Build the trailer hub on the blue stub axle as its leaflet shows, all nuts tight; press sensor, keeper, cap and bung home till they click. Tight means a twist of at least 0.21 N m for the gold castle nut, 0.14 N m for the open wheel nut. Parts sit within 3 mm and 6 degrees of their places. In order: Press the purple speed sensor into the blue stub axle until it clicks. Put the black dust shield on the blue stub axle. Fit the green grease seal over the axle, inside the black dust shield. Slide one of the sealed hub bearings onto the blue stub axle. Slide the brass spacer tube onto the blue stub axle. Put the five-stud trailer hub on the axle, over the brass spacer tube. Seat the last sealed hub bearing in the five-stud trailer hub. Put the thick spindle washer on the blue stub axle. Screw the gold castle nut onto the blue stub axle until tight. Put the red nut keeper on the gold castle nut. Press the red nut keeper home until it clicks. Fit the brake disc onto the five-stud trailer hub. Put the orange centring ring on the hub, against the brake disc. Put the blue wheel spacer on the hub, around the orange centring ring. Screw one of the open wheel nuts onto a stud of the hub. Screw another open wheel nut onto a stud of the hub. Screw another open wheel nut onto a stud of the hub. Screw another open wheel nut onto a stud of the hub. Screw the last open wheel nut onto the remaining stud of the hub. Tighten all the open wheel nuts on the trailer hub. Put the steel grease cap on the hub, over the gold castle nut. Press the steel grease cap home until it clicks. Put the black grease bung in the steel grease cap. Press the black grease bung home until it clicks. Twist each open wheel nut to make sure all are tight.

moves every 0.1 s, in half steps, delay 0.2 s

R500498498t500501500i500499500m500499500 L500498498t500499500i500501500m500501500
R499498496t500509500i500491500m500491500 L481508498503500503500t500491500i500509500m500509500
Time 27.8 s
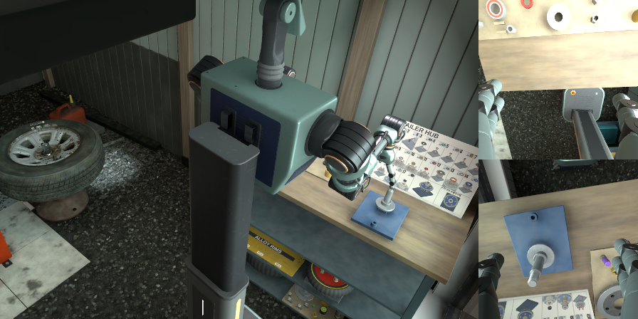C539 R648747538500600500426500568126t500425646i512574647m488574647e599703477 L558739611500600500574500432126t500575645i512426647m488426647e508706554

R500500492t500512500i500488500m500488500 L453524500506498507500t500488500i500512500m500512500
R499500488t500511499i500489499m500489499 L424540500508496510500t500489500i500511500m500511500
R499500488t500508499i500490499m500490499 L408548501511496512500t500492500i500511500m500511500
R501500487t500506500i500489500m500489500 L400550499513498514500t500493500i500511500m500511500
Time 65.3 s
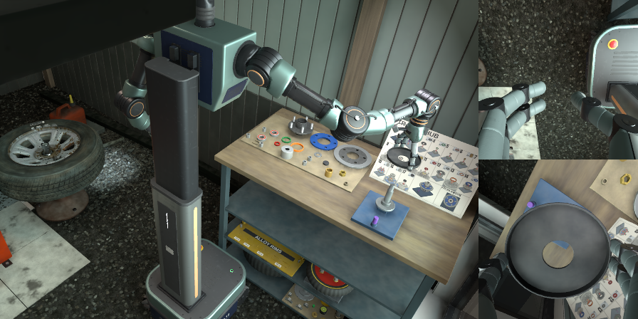C539 R672724543500600500502500600118t500432646i512566647m488567647e599672512 L423834631490599506573512433030t500524645i512477647m488477647e404711589

hold
hold
hold
hold
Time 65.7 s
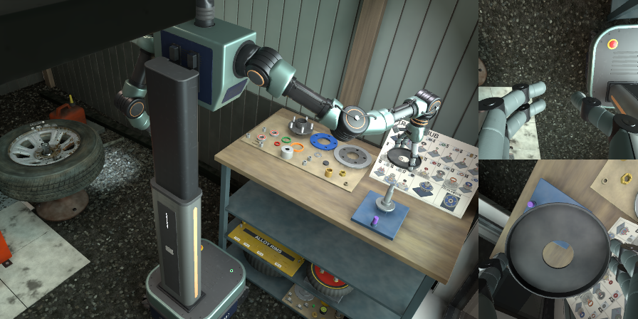C539 R673725543500600500502500600118t500432646i512566647m488567647e599672512 L423834631489599506573512433030t500524645i512477647m488477647e404711589

hold
R498500498 L498504500
R498512498e500514502 L500514498e500514500
R496526501e500530500 L500528498e500530498
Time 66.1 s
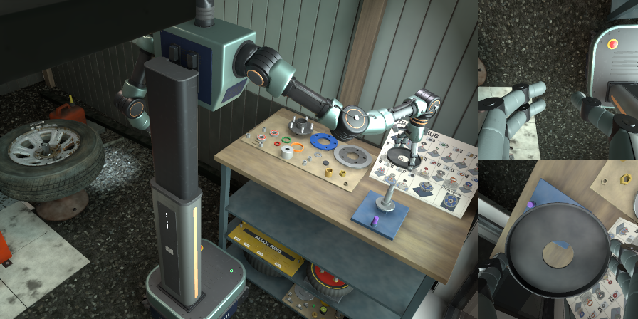C539 R672724543500600500502500600118t500432646i512566647m488567647e599672512 L423834631490599506573512433030t500524645i512477647m488477647e404711589

R496538501e500542500 L498542498e500542500
R496544501e500546502 L496552501e505546505
R496546499t500517503m500484504e500546502 L496554501e506548507
R496542499e500544500 L498546500e502544502
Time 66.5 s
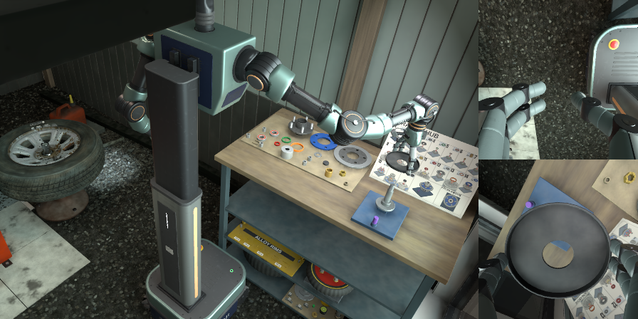C539 R672730543500600500502500600118t500432646i512566647m488567647e599678512 L423839631489599506573512433030t500524645i512477647m488477647e405716589

R498536498e500540500 L498540500e500542498
R496534499e500540500 L498540500e500542498
R496534499e500542500 L498540500e500542498
R496534501e500540500 L498540500e500540498
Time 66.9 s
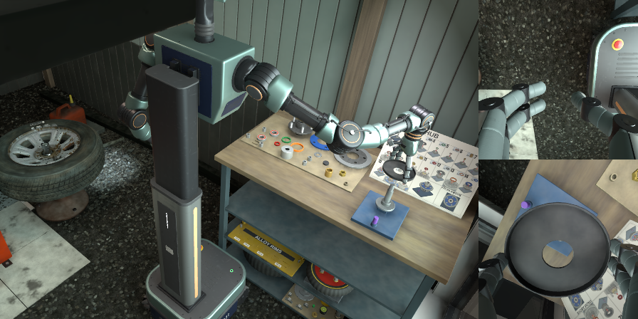C539 R672740543500600500502500600118t500431646i512566647m488566647e599687512 L423850631489599506573512433030t500524645i512477647m488477647e406726590

R496538501e500542502 L498542498e500542500
R496536501e500542500 L498542500e500542500
R498532498e502540500 L498538500e497542497
R498522498e502536498 L498528500e490536492
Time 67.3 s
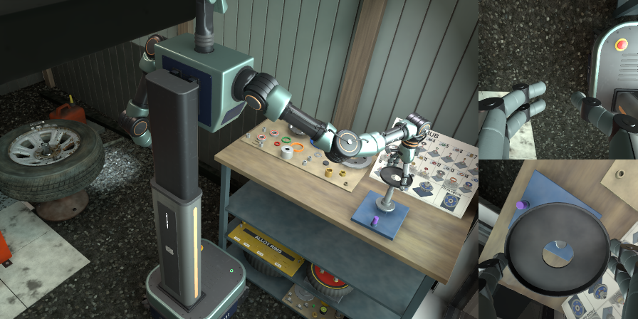C539 R672749543500600500502500600118t500431646i512566647m488566648e599696512 L423859631489599506573512433030t500524645i512477647m488477647e406735590

R496512499e502524500 L498516498e492522493
hold
hold
R496496501
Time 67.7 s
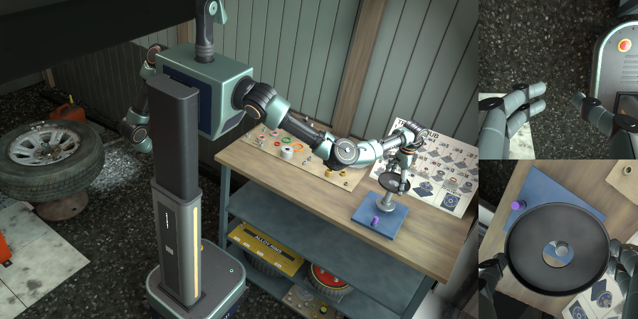C539 R672755543500600500502500600118t500431646i512566647m488566648e599703512 L423865631489599506573512433030t500524645i512477647m488477647e404742588

hold
hold
R498498500500508500500
R500502500500518500500
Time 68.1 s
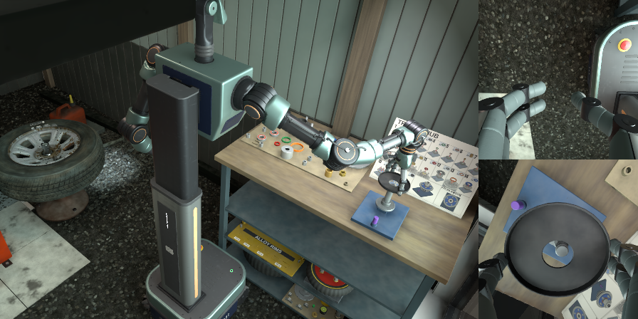C539 R672755543500600500502500600118t500431646i512566647m488566648e599703512 L423865631489599506573512433030t500524645i512477647m488477647e404742589

R500504500500524500500
R502502500500524500500
R500498500500516500500
hold
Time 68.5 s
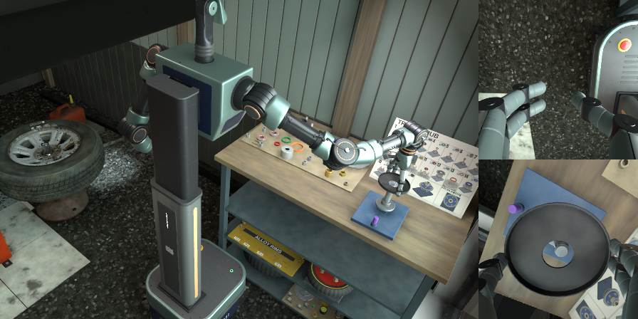C539 R673756543500600500512500599118t500431646i512566647m488566648e599704513 L423865631489599506573512433030t500524645i512477647m488477647e405742589

hold
R495516505499500496500
R492538510498500492500
R491556508
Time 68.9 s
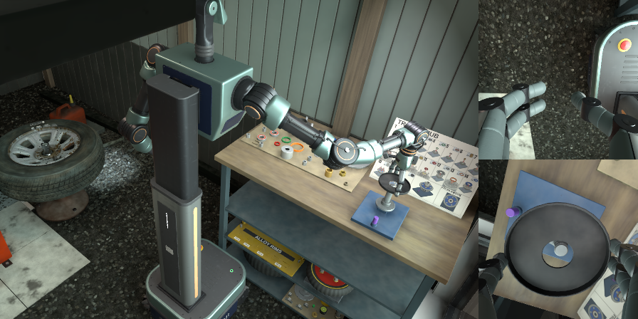C539 R673757543500600500519500598118t500431646i512566647m488566648e599704514 L423865631489599506573512433030t500524645i512477647m488477647e405742589

R497558503
R498562500
R498562500
R496554499m500485503
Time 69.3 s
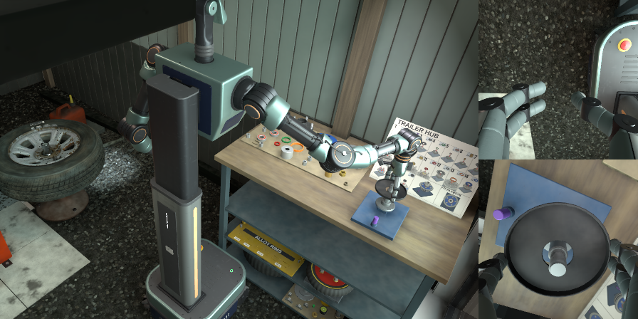C539 R672768545503600499519500598118t500431646i512566647m488566648e597709515 L423865631489599506573512433030t500524645i512477647m488477647e405742589

R496542499
R496534499
R498526500
R498514500
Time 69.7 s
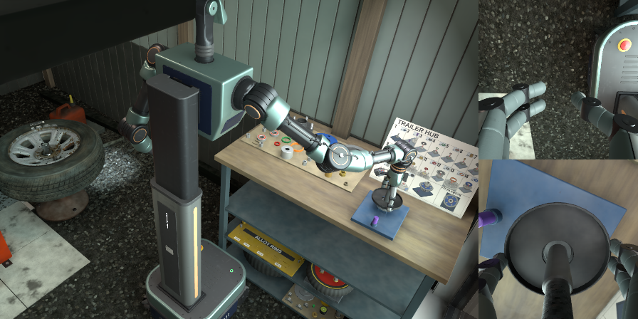C539 R672780545503600500519500598118t500431646i512566647m488566648e596713519 L423865631489599506573512433030t500524645i512477647m488477647e405742589

hold
hold
hold
R496498499t500509502i500493502m500493502
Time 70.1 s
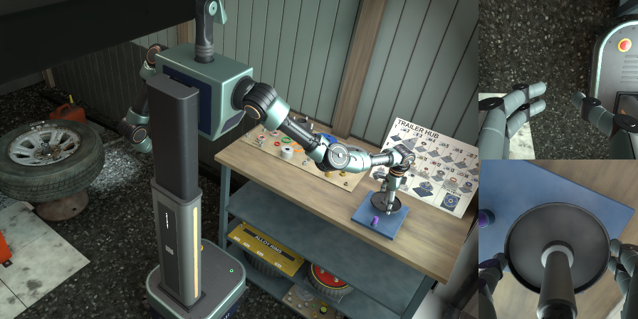C539 R673784545503600500519500598118t500431646i512566647m488566648e596714521 L423865631489599506573512433030t500524645i512477647m488477647e405742589

Rt500501500i500500501m500500501
Rt500499500i500502500m500501500
Rt500497500i500502500m500502500
Rt500496500i500503500m500503500
Rt500496500i500505500m500504500
Rm500503500
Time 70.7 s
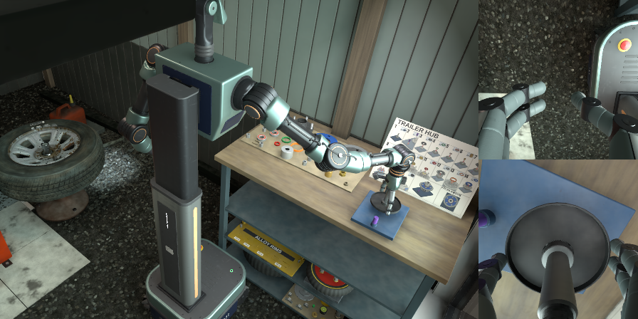C539 R672784545503600499519500598125t500427646i512569647m488570647e596714521 L423865631489599506573512433030t500524645i512477647m488477647e405742589

R498498500m500502499
R498490500i500501500
R498476500
R498472498m500501500
R498482498
hold
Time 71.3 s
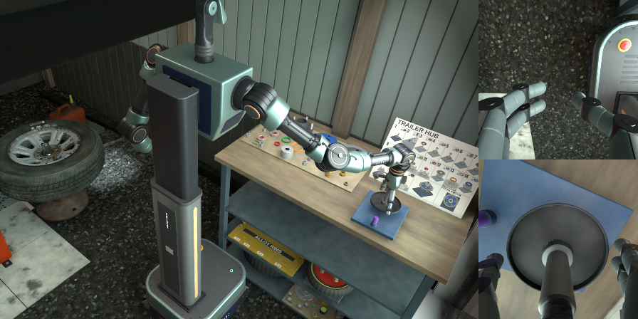C539 R672782545503600499519500598126t500425645i512574647m488573647e596714521 L423865631489599506573512433030t500524645i512477647m488477647e405742589

hold
hold
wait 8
R498464500t500504500i500496500m500496500
R498428500t500512500i500488500m500488500
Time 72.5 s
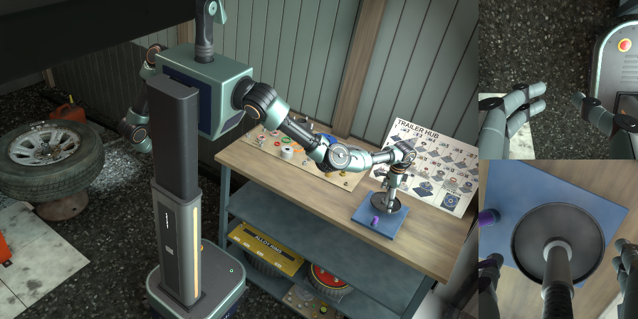C539 R673781545503600500519500598126t500425645i512574647m488574647e596713520 L423865631489599506573512433030t500524645i512477647m488477647e405742589

R498400498t500512500
R494390501t500510499i500490499m500490499
R490390508t500507499i500490499m500490499
R485400524t500506500i500489500m500489500
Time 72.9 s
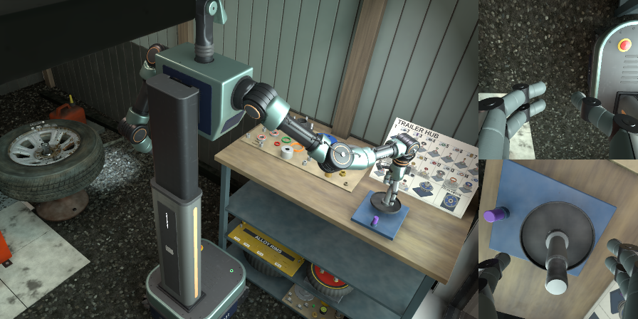C539 R673769545503600499519500598111t500435646i512564647m488563647e597709515 L423865631489599506573512433030t500524645i512477647m488477647e405742589

R471442555500492500500t500506500i500488500m500488500
R457486583500486500500t500506501i500488498m500488498
R449512597500486502500t500507500i500488494m500488494
R446518602500486502500t500508500i500491493m500491493
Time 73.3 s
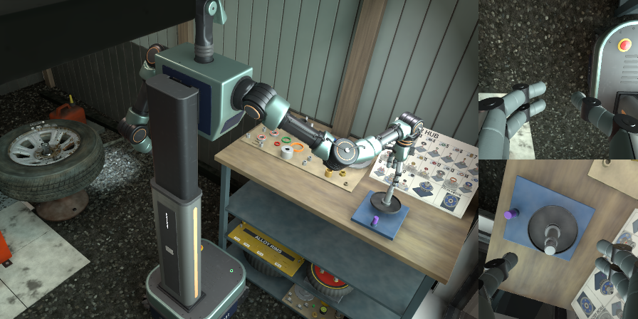C539 R670750551504600499517500599091t500443645i512551647m488551647e599704513 L423865631489599506573512433030t500524645i512477647m488477647e405742589

R448518601500486500500t500509498i500495493m500495493
R448518599500486500500t500509495i500497495m500497495
R445518596500486500500t500509491m500499497
R443520596500486500500t500504499i500498499m500498499
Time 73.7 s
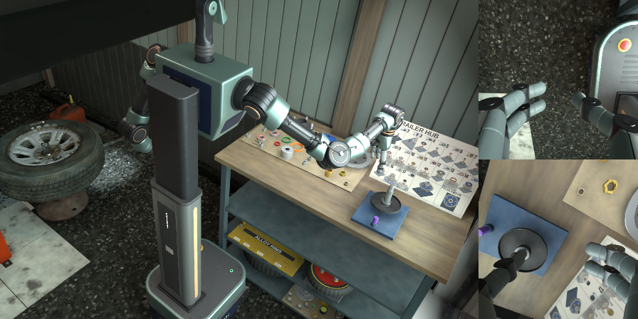C539 R659754572503600500507500600068t500452645i512538640m488538639e596714525 L423865631489599506573512433030t500524645i512477647m488477647e405742589

R441520595500486502500t500504504i500495499m500495499
R440518593500486502500t500501499i500501500m500501500
R436518592500486500500t500503497i500499500m500499500
R436518590500486500500t500507495i500497499m500497499
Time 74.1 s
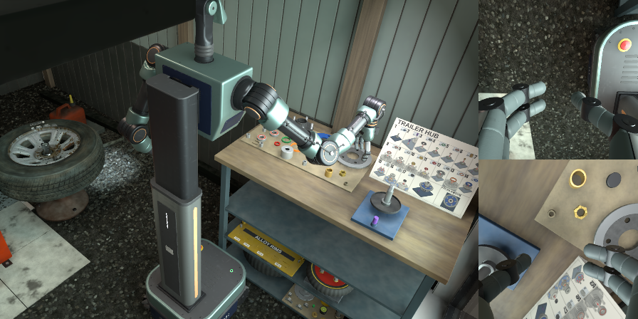C539 R648758592502600500497500600058t500460642i512535637m488535637e591723541 L423865631489599506573512433030t500524645i512477647m488477647e405742589

R433518588500486500500t500500496i500501500m500501500
R430518585500486500500i500503500m500503500
R428518583500486500500
R427520579500486502500
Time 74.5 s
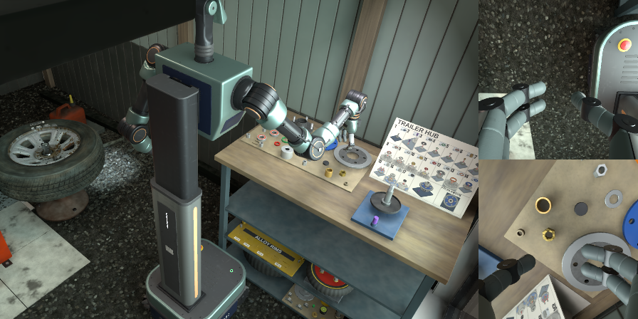C539 R635763612502600500486501599050t500466638i512533636m488533636e582729557 L423865631489599506573512433030t500524645i512477647m488477647e405742589

R423520578500486502500
R423520578500486500500
R421518579502486500500
R420518577502488500500
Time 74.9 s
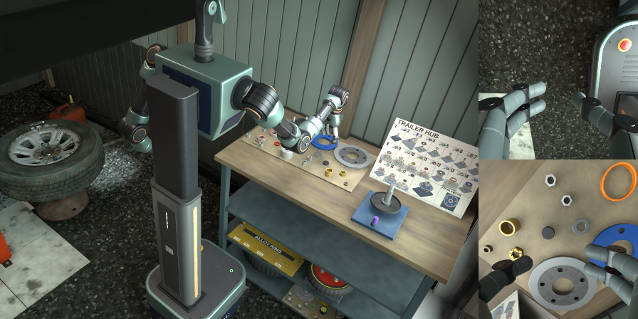C539 R620767629501600500476501597057t500463636i512536636m488536636e570731571 L423865631490599506573512433030t500524645i512477647m488477647e405742589

R422518574500488502500
R422518574500486502500
R436514563500488500500
R449512548500492500500
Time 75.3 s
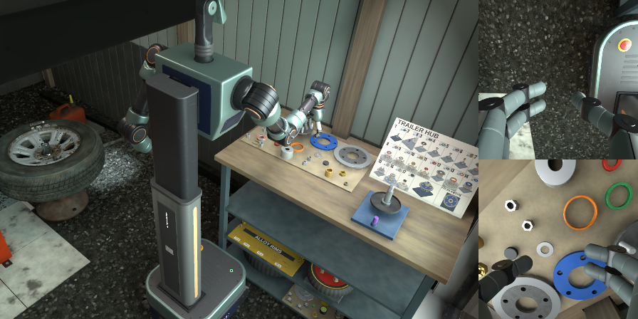C539 R604771646501600500467500594057t500463636i512537636m488537636e558730583 L423865631490599506573512433030t500524645i512477647m488477647e405742588

R471506525502496500500
R489502506502498500500
hold
hold
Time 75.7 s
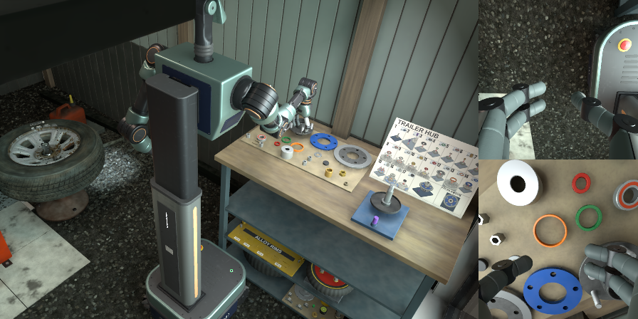C539 R593774657501600500461501592057t500463636i512537636m488537636e551727590 L423865631490599506573512433030t500524645i512477647m488477647e405742589

hold
hold
R503498495
hold
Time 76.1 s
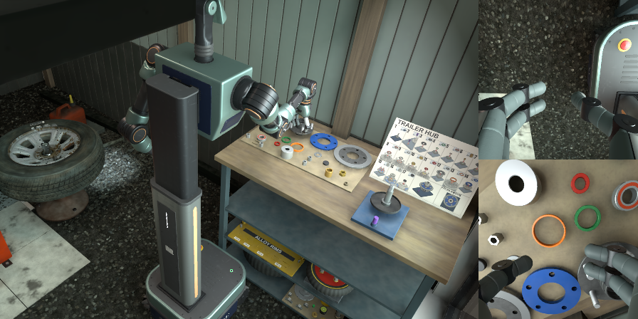C539 R593774657501600500461500592057t500463636i512537636m488537636e551728590 L423865631490599506573512433030t500524645i512477647m488477647e405742588

hold
hold
B500503500
B500514501
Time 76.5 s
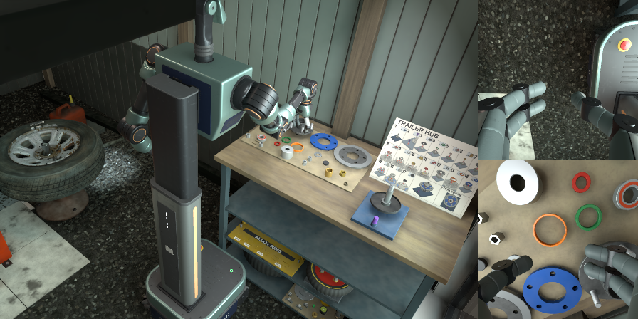C539 R593774656501600500461500592057t500463636i512537636m488537636e551728590 L423865631490599506573512433030t500524645i512477647m488477647e405742588

B501528502
B501538502
B501538502
B501526501
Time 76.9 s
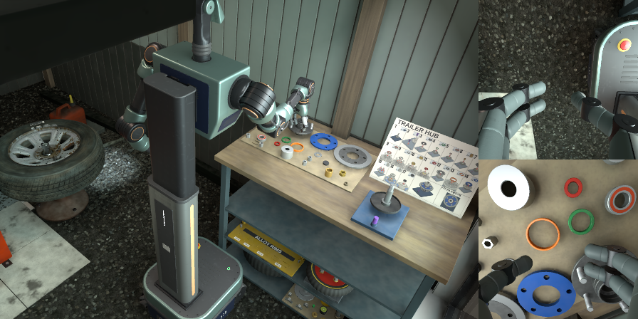C539 R589774660500600501460500592057t500463636i512537636m488537636e547728593 L418864635489599507573513433030t500524645i512477647m488477647e400742592

hold
hold
hold
hold
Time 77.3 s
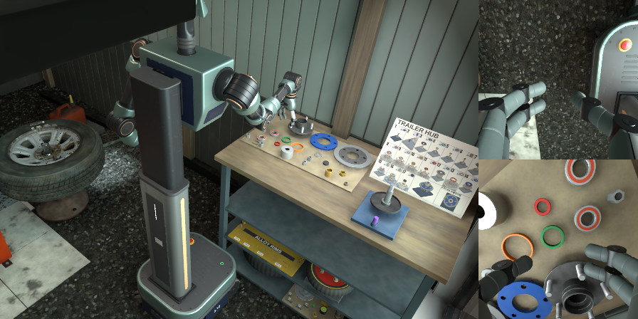C539 R578774669502600500460501592057t500463636i512537636m488537636e538728601 L408866642490599506574511433030t500524645i512477647m488477647e391742599

hold
hold
hold
hold
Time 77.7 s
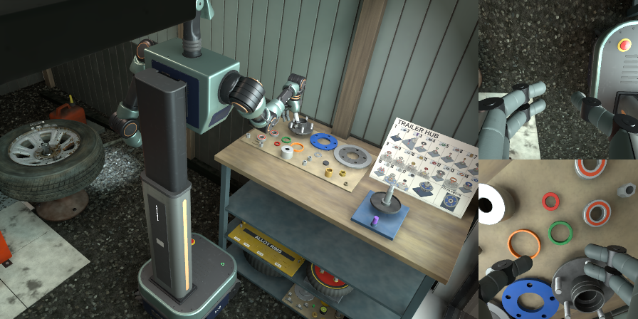C539 R581774667501600500460500592057t500463636i512537636m488537636e539728600 L410865641489599506574512433030t500524645i512477647m488477647e392742598

hold
hold
R500518498500508500500
R500538498500518500500
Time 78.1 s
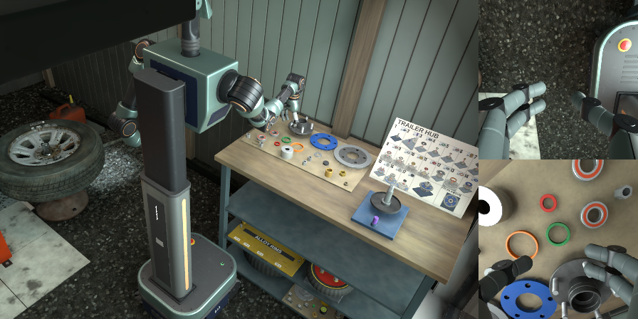C539 R581774667501600500460500592057t500463636i512537636m488537636e538728600 L410865641489599506574512433030t500524645i512477647m488477647e392742598

R499558496500526502500
R501568496500528502500
R503560495500524500500
R503542495502518500500
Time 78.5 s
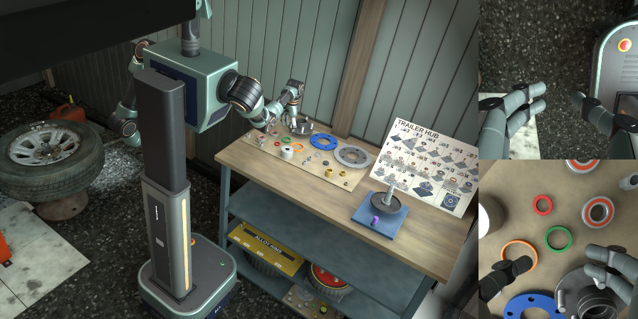C539 R580784667500600500473500596057t500463636i512537636m488537636e539728599 L410865641490599506574512433030t500524645i512477647m488477647e392742598

R501520496502512500500
hold
hold
hold
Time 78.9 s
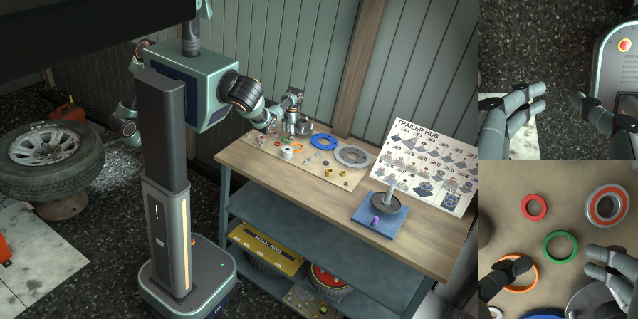C539 R581792667500600500485500599057t500463636i512537636m488537636e540729599 L410865641490599506574512433030t500524645i512477647m488477647e392742598

hold
R498498500
hold
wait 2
R498516500
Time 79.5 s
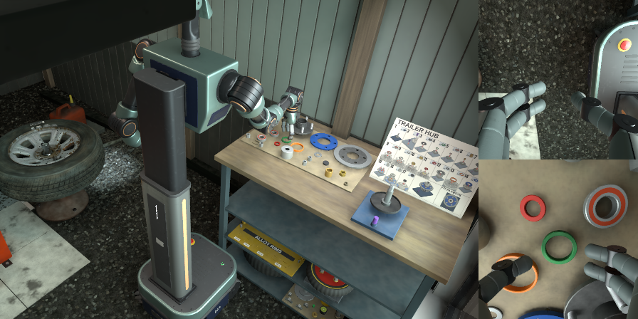C539 R581791667500600500485500599057t500463636i512537636m488537636e540729599 L410865641490599506574512433030t500524645i512477647m488477647e392742598

R498532500
R498536498
R500532498
R500520498500500500500
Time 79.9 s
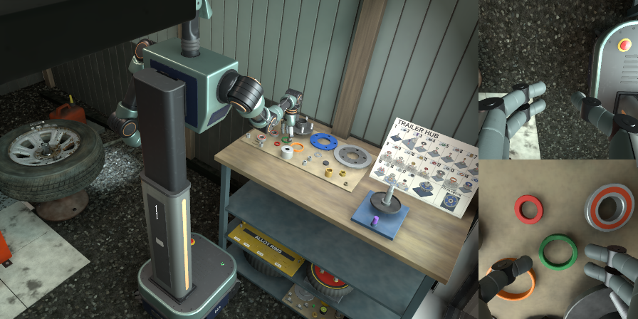C539 R581796667500600500485500599057t500463636i512537636m488537636e540728599 L410865641490599506574512433030t500524645i512477647m488477647e392742598

hold
hold
hold
Rt500502497i500495494m500495494
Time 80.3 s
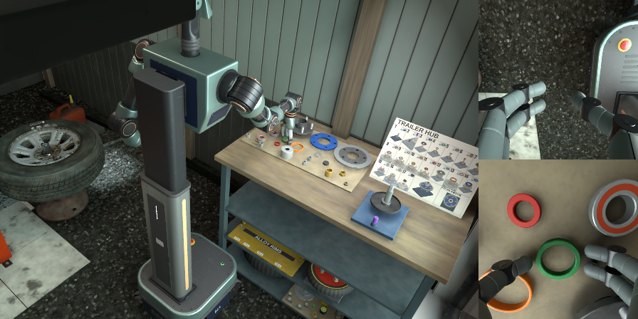C539 R580799667500600500485500599057t500463636i512537636m488537636e541727600 L410865641490599506574512433030t500524645i512477647m488477647e392742598

Rt500505494
Ri500495495m500495495
Ri500496499m500496499
Rt500501499i500495500m500495500
Rt500501500i500495500m500495500
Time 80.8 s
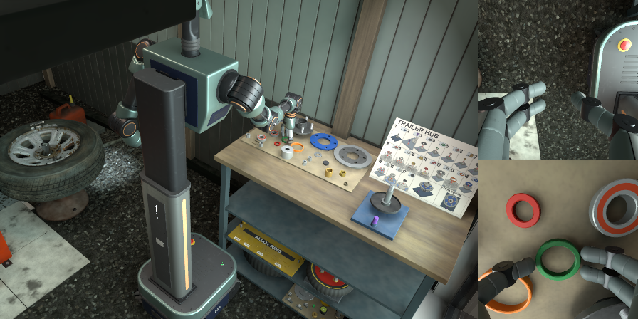C539 R581800667500600500485500599047t500467630i512531631m488531630e541727600 L410865641490599506574512433030t500524645i512477647m488477647e392742598

Rt500502500i500495500m500495500
Rt500503500i500495500m500495500
Rt500501500i500499499m500498499
Rt500507499i500495498m500495498
Rt500512496i500491496m500491496
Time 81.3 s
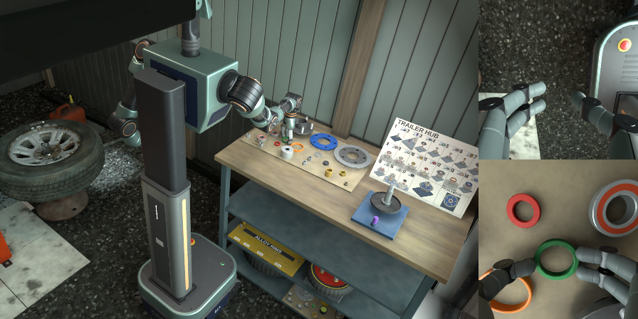C539 R580799667500600500485500599042t500467630i512526631m488526631e541727600 L410865641490599506574512433030t500524645i512477647m488477647e392742598

Rt500514495i500490496m500490496
Rt500514494m500489495
Ri500489496
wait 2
R500464498
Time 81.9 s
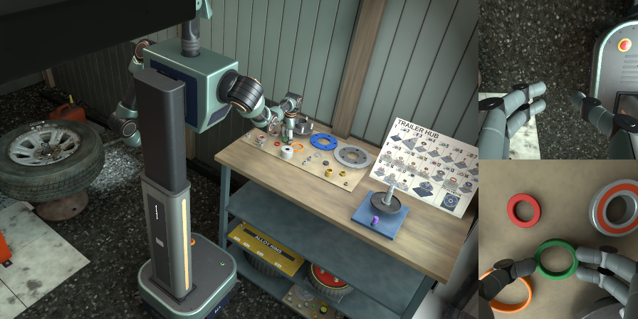C539 R580799667500600500485500599041t500468630i512526631m488526631e541727600 L410865641490599506574512433030t500524645i512477647m488477647e392742598

R500428498
R500400498
R504392491
R530406469498504500500
